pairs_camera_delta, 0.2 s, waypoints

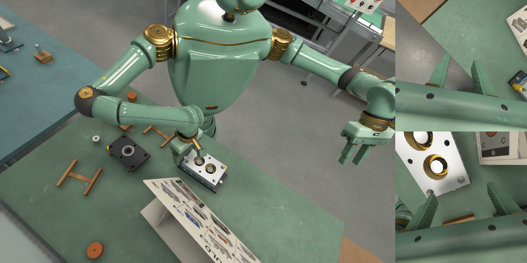R -45 86 760, -9 59 80, -68 55 -48, 85. L 466 88 609, -11 87 48, -99 -6 -13, 37. Base. Camera 798, 14 -54 -83

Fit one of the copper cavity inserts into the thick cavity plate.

R: position x=-52 y=-15 z=-5 rotation rx=-2.4 ry=+4.6 rz=+4.5 grip=-8 | L: position x=+0 y=+0 z=+0 rotation rx=+0.0 ry=+0.0 rz=-0.1 | base forward=+0 left=+0 turn_left=+0.0
